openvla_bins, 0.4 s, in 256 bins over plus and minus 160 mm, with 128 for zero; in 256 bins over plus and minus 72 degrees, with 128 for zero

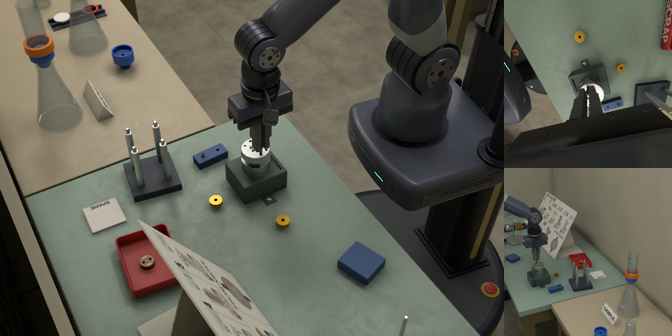R 17 -48 1268, 2 70 72, -88 35 -32, 7. Base. Camera 1009, -2 -70 -72

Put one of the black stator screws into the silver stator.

128 129 129 128 128 128 1 128 128 128
